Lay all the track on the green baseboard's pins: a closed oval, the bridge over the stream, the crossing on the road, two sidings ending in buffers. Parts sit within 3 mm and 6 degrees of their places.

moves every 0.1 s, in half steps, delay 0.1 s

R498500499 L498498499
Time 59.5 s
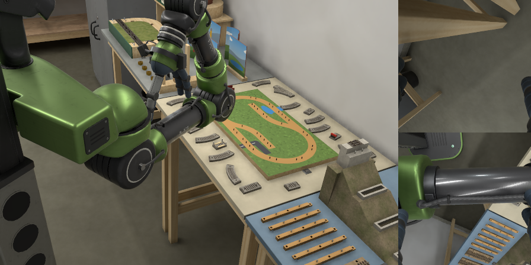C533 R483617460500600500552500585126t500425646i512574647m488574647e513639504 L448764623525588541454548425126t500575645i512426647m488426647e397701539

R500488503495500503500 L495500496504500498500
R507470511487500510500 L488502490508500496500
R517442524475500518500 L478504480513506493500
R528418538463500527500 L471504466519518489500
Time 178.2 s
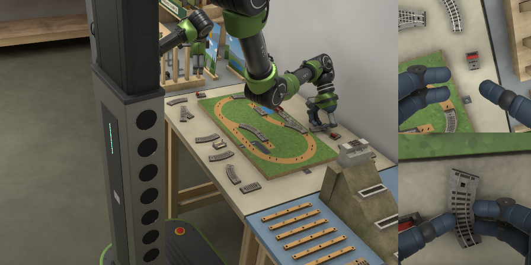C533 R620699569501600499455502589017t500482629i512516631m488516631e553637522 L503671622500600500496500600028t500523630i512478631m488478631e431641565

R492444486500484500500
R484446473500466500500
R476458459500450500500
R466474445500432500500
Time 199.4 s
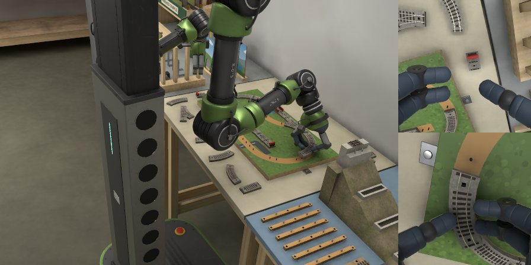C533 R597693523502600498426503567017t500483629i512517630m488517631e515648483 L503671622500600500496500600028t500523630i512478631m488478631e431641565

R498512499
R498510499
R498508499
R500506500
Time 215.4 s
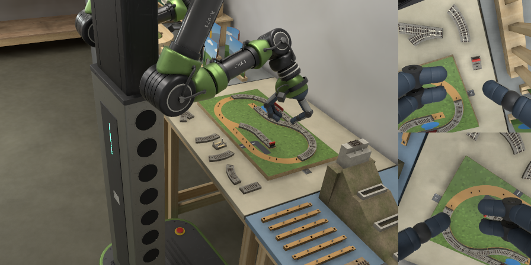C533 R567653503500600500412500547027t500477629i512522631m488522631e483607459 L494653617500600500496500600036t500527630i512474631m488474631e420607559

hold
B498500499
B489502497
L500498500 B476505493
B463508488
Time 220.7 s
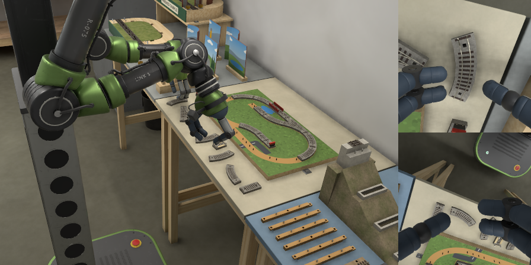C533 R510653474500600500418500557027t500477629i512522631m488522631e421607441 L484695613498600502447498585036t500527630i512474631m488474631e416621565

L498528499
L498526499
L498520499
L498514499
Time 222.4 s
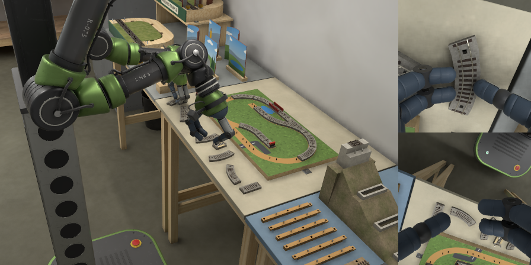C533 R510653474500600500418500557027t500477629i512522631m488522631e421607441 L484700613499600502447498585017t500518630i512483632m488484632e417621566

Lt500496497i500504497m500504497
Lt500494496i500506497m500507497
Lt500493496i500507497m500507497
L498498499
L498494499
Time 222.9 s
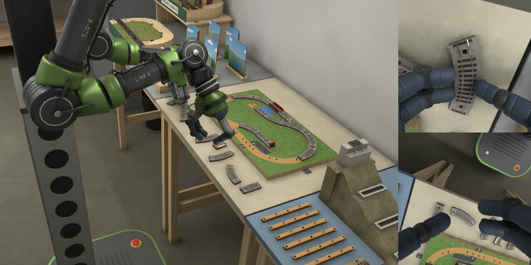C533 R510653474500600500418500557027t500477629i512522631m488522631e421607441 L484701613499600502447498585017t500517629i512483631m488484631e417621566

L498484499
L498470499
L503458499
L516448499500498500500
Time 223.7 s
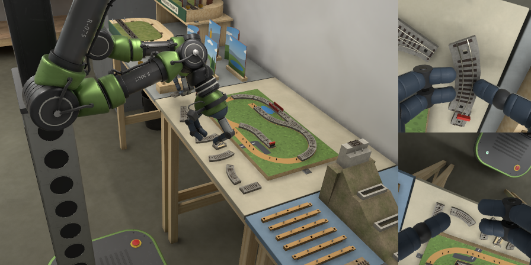C533 R510653474500600500418500557027t500477629i512522631m488522631e421607441 L488689613499600502444498583017t500517630i512483631m488484631e419621567

L622492494500480500500
L632500492499478502500
L630504491498478499500
L619510492498480499500
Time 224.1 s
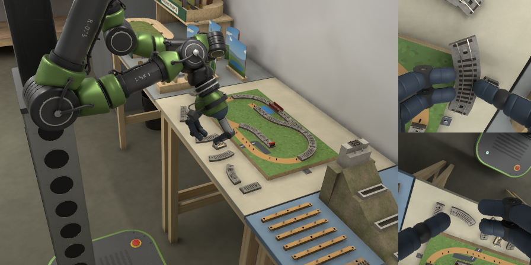C533 R510653474500600500418500557027t500477629i512522631m488522631e421607441 L506688612499600502436497577017t500517630i512483631m488484631e439618573

L600518494498484499500
L575520496500488500500
L551518495501492498500
L526512497501494498500
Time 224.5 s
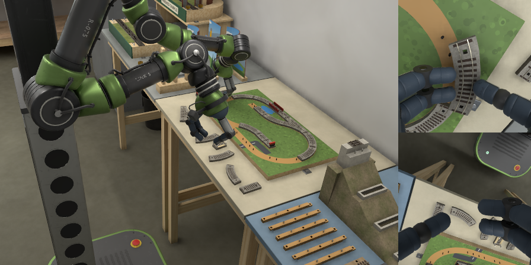C533 R510653474500600500418500557027t500477629i512522631m488522631e421607441 L526690611498600501428498569017t500517630i512483631m488484631e462608577

hold
L500500500
hold
hold
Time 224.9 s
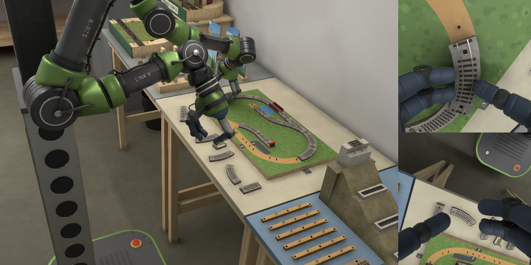C533 R510653474500600500418500557027t500477629i512522631m488522631e421607441 L531692610498600502426498567017t500517630i512483631m488484631e467605578

L500506500500504500500
L500510500500506500500
L500512500
L498510499
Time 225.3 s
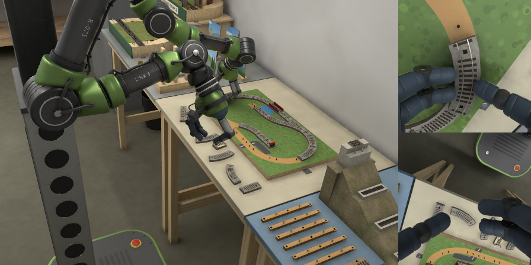C533 R510653474500600500418500557027t500477629i512522631m488522631e421607441 L532693610498600502427498568017t500517630i512483631m488484631e468605578

L498510499500502500500
L498510499
L498508499
L498506499
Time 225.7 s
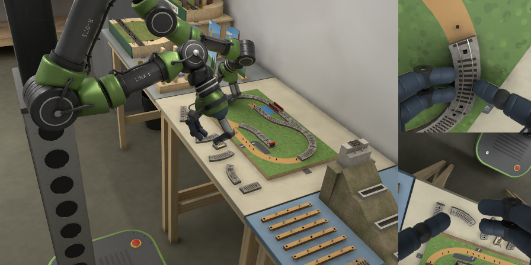C533 R510653474500600500418500557027t500477629i512522631m488522631e421607441 L532695610498600502428498569017t500517630i512483631m488484631e469604579

hold
hold
L497500501
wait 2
L498498499t500494497i500505498m500505498
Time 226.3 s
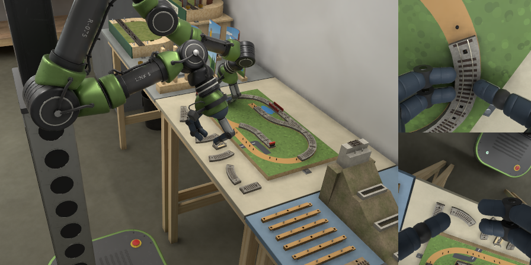C533 R510653474500600500418500557027t500477629i512522631m488522631e421607441 L532696610498600502428498569017t500517630i512483631m488484631e470603579

L498496499t500498499i500502499m500502499
L498490499t500501500i500499500m500499500
L498482499t500502500i500498500m500498500
L498470499t500504500i500496500m500496500
L497460501t500506500i500494500m500493500
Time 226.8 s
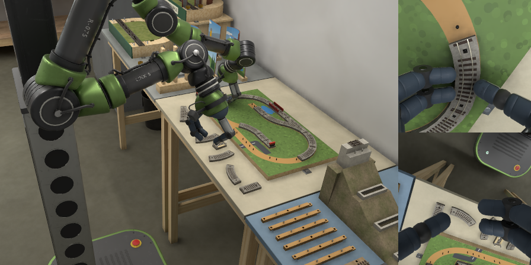C533 R510653474500600500418500557027t500477629i512522631m488522631e421607441 L532695610498600502428498569017t500518630i512483631m488484631e469604578

L497460501i500496500m500495500
L497464501
L498478499
L498488499m500500499
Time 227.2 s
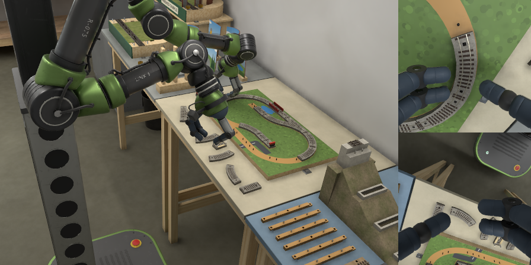C533 R510653474500600500418500557027t500477629i512522631m488522631e421607441 L532689610499600502428498569029t500523630i512478631m488478631e466606578

hold
hold
hold
L483498512500508500500t500496500i500505499m500504500
L466498526500518500500t500488500i500512499m500512500
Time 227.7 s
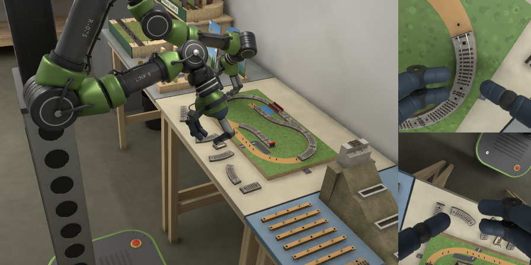C533 R510653474500600500418500557027t500477629i512522631m488522631e421607441 L532687610498600502428498569029t500524630i512478631m488478630e465606578

L441500545500534500500t500495500i500503499m500503500
L423502559500546500500t500497498i500503499m500502499
L413504567500552500500t500497500i500503500m500503500
L413508567500552500500t500497499i500502500m500502500
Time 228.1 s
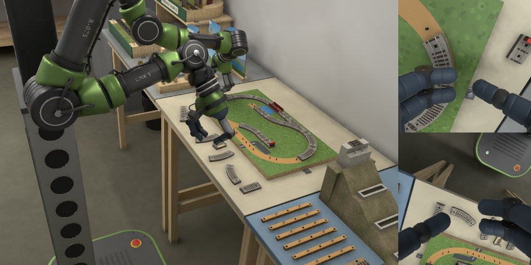C533 R510653474500600500418500557027t500477629i512522631m488522631e421607441 L524687617499600501441498580016t500517629i512484630m488484630e455612577

L429510555501542498500t500495498i500503499m500504499
L448512539503532499500t500498500i500503500m500503500
L473508520t500499500i500501500m500501500
L488504507t500497499i500502499m500502499
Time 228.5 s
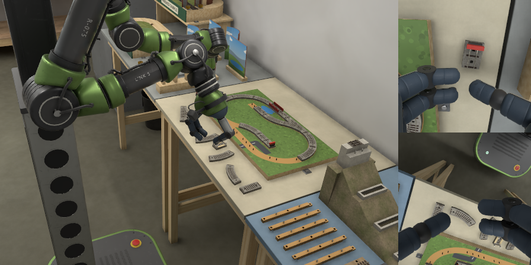C533 R510653474500600500418500557027t500477629i512522631m488522631e421607441 L511689627499600501464498593008t500513628i512487630m488487630e440617576

L497500501500502500500t500500501i500500501m500501500
Lt500498499i500502499m500502499
Lt500501501i500500501m500500501
Lt500500501i500501501m500501501
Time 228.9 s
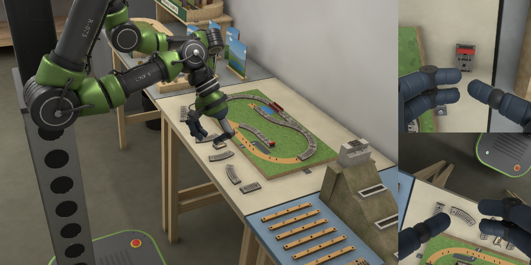C533 R510653474500600500418500557027t500477629i512522631m488522631e421607441 L510690628499600502468498595006t500511628i512489630m488489630e439618576

L498502499t500499500i500501500m500501500
L498508499t500496498i500503498m500503498
L498512499t500500501i500501500m500501500
L498514499i500500501m500500501
L498512499
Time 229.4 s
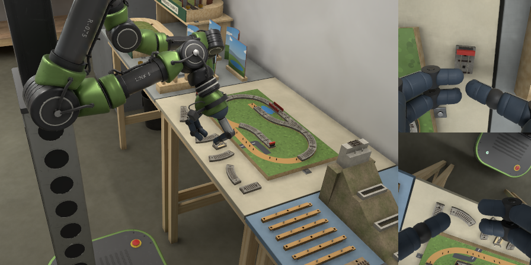C533 R510653474500600500418500557027t500477629i512522631m488522631e421607441 L510691628499600502468498595002t500510628i512491629m488491629e439618576

L498512499
L498512499
L498514499
L498512499
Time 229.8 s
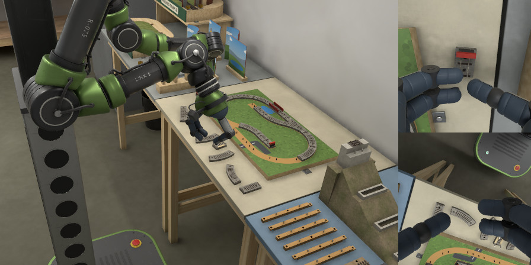C533 R510653474500600500418500557027t500477629i512522631m488522631e421607441 L510693628499600502467498595005t500511630i512490631m488490631e439618576

L498512499
L498512499
L498514499
L498512499
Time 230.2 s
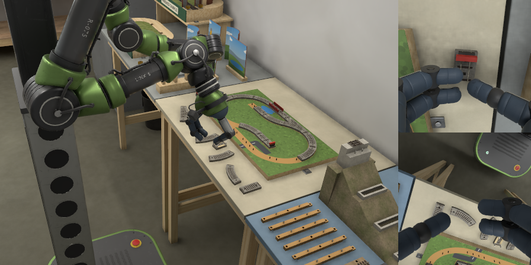C533 R510653474500600500418500557027t500477629i512522631m488522631e421607441 L510696628499600502468498595005t500511630i512490631m488490631e440617576

L498512499
L498512499
L498512499
L496514498
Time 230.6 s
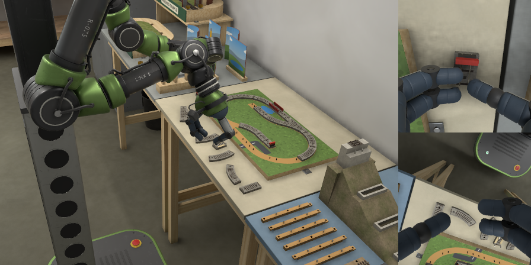C533 R510653474500600500418500557027t500477629i512522631m488522631e421607441 L510698628499600502468498595005t500511630i512490631m488490631e441617577

L496514498
L498510499
L498498499
hold
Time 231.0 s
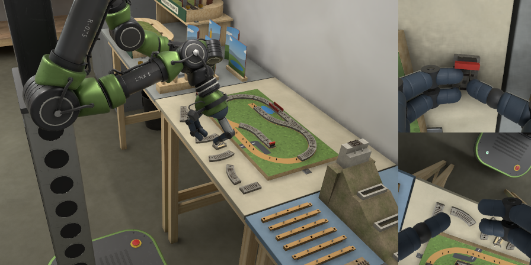C533 R510653474500600500418500557027t500477629i512522631m488522631e421607441 L510700628499600502467498595004t500511629i512490631m488490631e441617577

hold
hold
hold
hold
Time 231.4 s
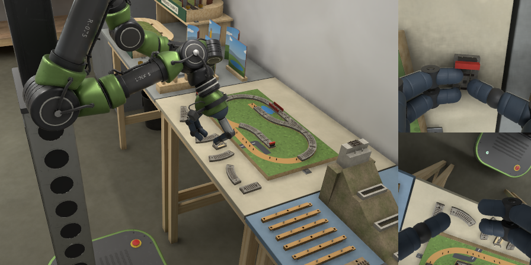C533 R510653474500600500418500557027t500477629i512522631m488522631e421607441 L510700628499600502468498595004t500511630i512490631m488490631e441617577

L506498505t500501500
L517498510
L529498518
L534498521
L536500522
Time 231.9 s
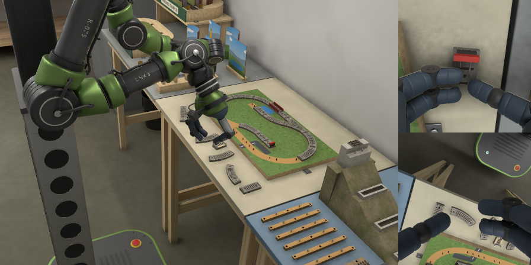C533 R510653474500600500418500557027t500477629i512522631m488522631e421607441 L512700630499600502468498595005t500512630i512490631m488490631e444616578

L536498522
L533498520
L527496517
L519498511
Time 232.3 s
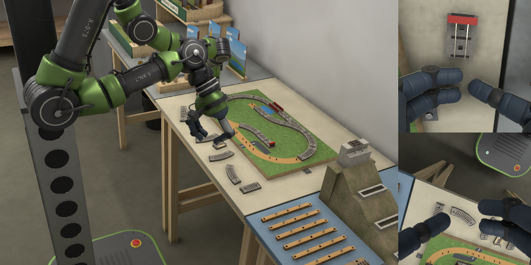C533 R510653474500600500418500557027t500477629i512522631m488522631e421607441 L518700633499600502468498595005t500512630i512490631m488490631e452612582

L514498509
hold
hold
hold
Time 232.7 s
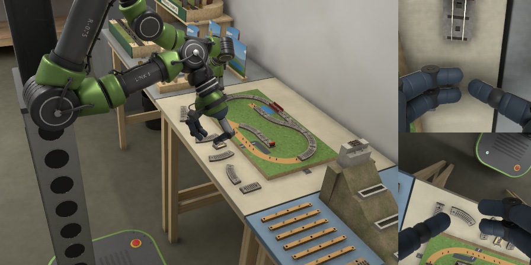C533 R510653474500600500418500557027t500477629i512522631m488522631e421607441 L522700635499600502468498595005t500512630i512490631m488490631e456610584

L500490500t500504500i500496500m500496500
L498482499t500512500i500487500m500487500
L498474499t500514500i500485500m500485500
L496474498
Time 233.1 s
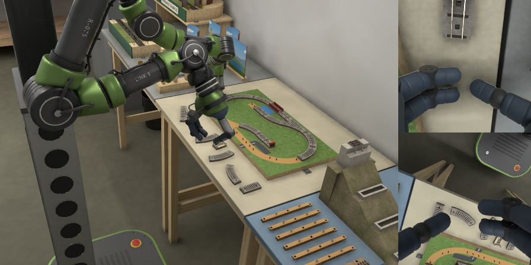C533 R510653474500600500418500557027t500477629i512522631m488522631e421607441 L522699636499600502468498595009t500514630i512488631m488488631e456610584

L498476499
L498482499
hold
L496496498
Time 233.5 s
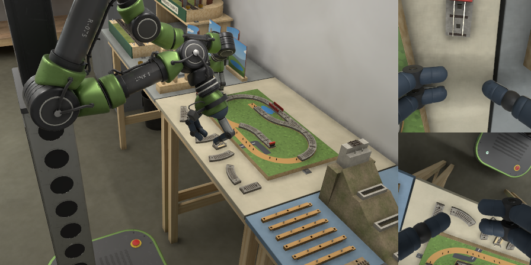C533 R510653474500600500418500557027t500477629i512522631m488522631e421607441 L522695635499600502468498595035t500527630i512475631m488475631e454611583

hold
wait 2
L485498490t500498499i500502499m500501499
L469498481t500496498i500503499m500503499
L448500469t500498499i500501499m500501499
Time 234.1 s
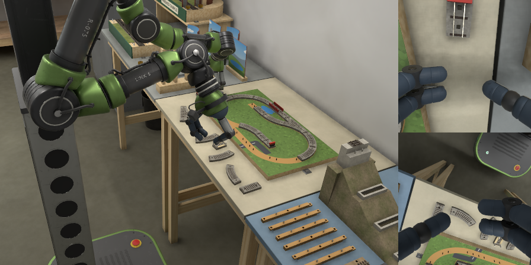C533 R510653474500600500418500557027t500477629i512522631m488522631e421607441 L521694635499600502468498595035t500527630i512474631m488475631e453612583

L438500464501498498500t500497499i500503499m500503499
L439500466t500501501i500500501m500500501
L453500473i500500501
L472498484m500499501
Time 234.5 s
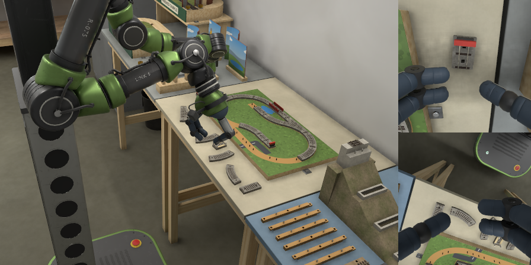C533 R510653474500600500418500557027t500477629i512522631m488522631e421607441 L513695630500600502467498594030t500524628i512477630m488477630e442617577

L488500492
hold
hold
hold
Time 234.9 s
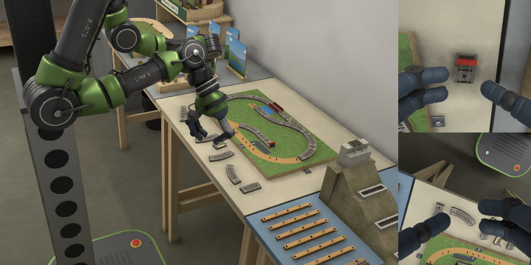C533 R510653474500600500418500557027t500477629i512522631m488522631e421607441 L509695628500600502467498594032t500525629i512476631m488476631e438618576

L498510499
L497520501
L497528501
L499526502
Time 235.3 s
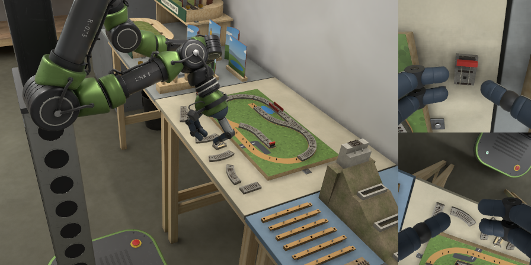C533 R510653474500600500418500557027t500477629i512522631m488522631e421607441 L509696628500600502467498594032t500525629i512476631m488476631e439618576

L500520500
L500514500
hold
L498502499500502500500
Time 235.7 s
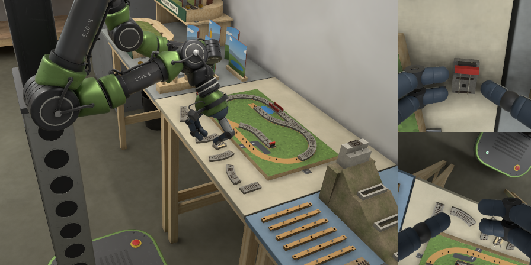C533 R510653474500600500418500557027t500477629i512522631m488522631e421607441 L509700628500600502467498594032t500525629i512476631m488476631e440617577

hold
hold
hold
Lt500495500i500505500m500505500
hold
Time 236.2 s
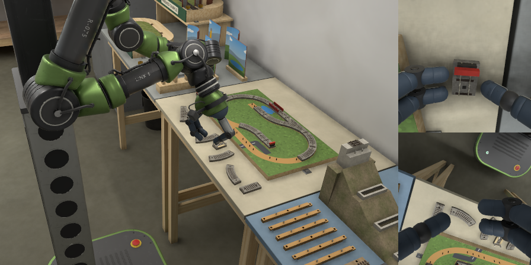C533 R510653474500600500418500557027t500477629i512522631m488522631e421607441 L509701628500600502467498595032t500525629i512476631m488476631e440617577

Li500505500m500505500
Lt500495500i500505500m500505500
Lt500495500i500505500m500505500
Li500505500m500505500
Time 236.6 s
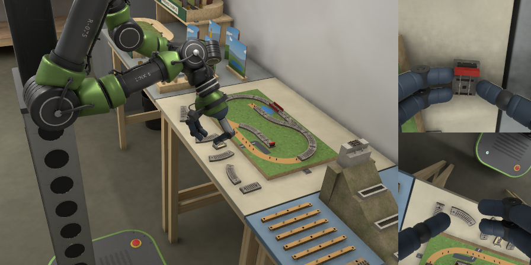C533 R510653474500600500418500557027t500477629i512522631m488522631e421607441 L509701628499600502467498595021t500520629i512482631m488482631e440617577

Lt500495500i500500499m500500499
Lt500499500i500501499m500501499
Lt500497498i500503498m500503498
Lt500495496i500506497m500506497
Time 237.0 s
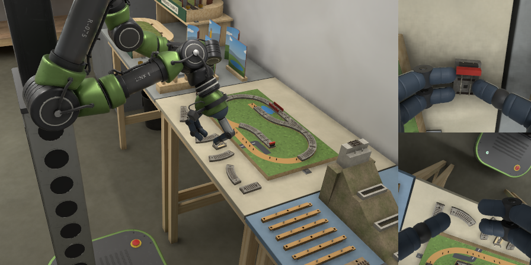C533 R510653474500600500418500557027t500477629i512522631m488522631e421607441 L509701628500600502467498595016t500516630i512483631m488483631e440617577

L498496499t500494496i500507497m500507497
L498490499
L498476499
L498464499m500506498
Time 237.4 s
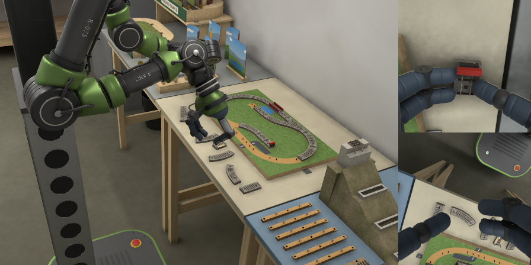C533 R510653474500600500418500557027t500477629i512522631m488522631e421607441 L509700628499600502467498595016t500517629i512484631m488484631e440617576

L504452495500506500500
L519444489500516500500
L539446479500532500500
L560458467500550500500
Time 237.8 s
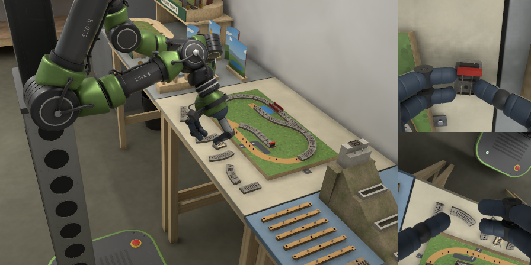C533 R510653474500600500418500557027t500477629i512522631m488522631e421607441 L510693627500600502471498596016t500517629i512484631m488484631e438618575

L582474457500568500500
L600488448500582500500
L609496443500590500500
L612498441498594499500
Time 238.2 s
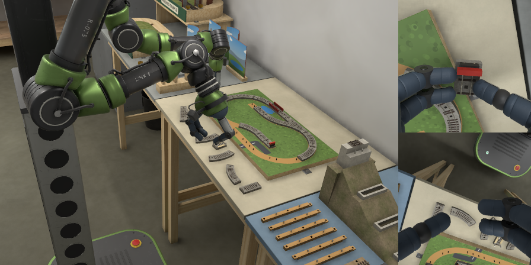C533 R510653474500600500418500557027t500477629i512522631m488522631e421607441 L523688621500600502507498600016t500517629i512484631m488484631e441617574

L612500441498594499500
L614500441499596497500
L609506443499590497500
L597516451500580496500
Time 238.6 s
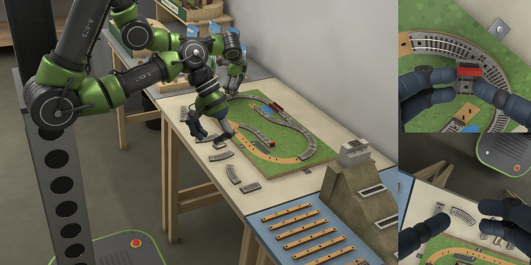C533 R510653474500600500418500557027t500477629i512522631m488522631e421607441 L543688610500600501559499580016t500517629i512484631m488484631e451614574

L576522461501564498500
L554522470501548498500
L534516481499530497500
L516508490
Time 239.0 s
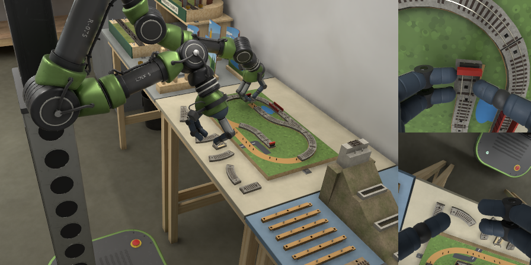C533 R510653474500600500418500557027t500477629i512522631m488522631e421607441 L557691603501600502586498551016t500517629i512484631m488484631e462609576

hold
hold
L497500501500500500500
L497500501
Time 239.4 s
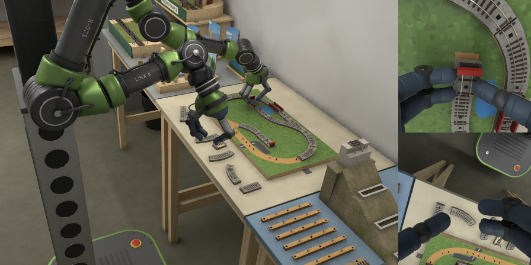C533 R510653474500600500418500557027t500477629i512522631m488522631e421607441 L560692602502600501590498543016t500517629i512484631m488484631e464608576

hold
L497502501
L496508498498500499500
L496512498
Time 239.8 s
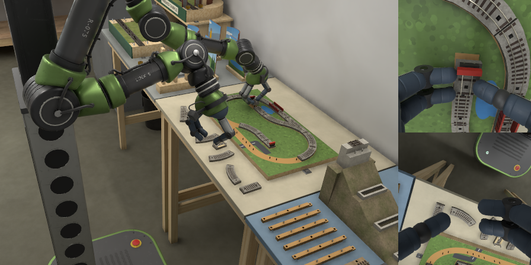C533 R510653474500600500418500557027t500477629i512522631m488522631e421607441 L560693602502600501590498543016t500517629i512484631m488484631e464607576

L496512498
L497510501499498497500
L497508501
L498508499
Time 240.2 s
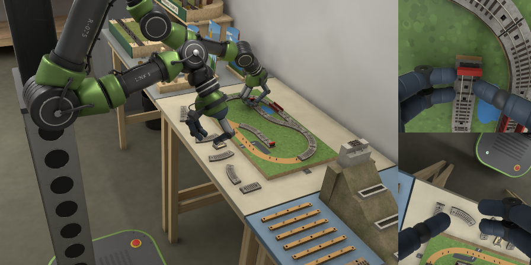C533 R510653474500600500418500557027t500477629i512522631m488522631e421607441 L560695601502600500590498543016t500517629i512484631m488484631e464607576

L498508499500500500500
L498506499
hold
hold
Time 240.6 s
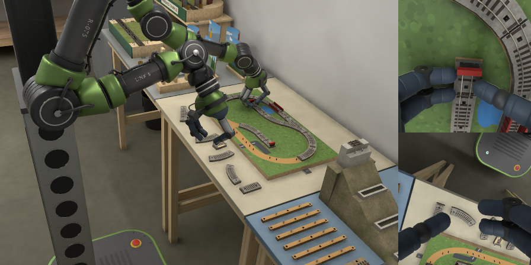C533 R510653474500600500418500557027t500477629i512522631m488522631e421607441 L560696602503600500590497544016t500517629i512484631m488484631e465607576

hold
Lt500496498i500503499m500503499
L498498499t500501500i500501500m500501500
L498492499t500502500i500498500m500498500
L498482499t500503500i500497500m500497500
L497470501t500505500i500494500m500494500
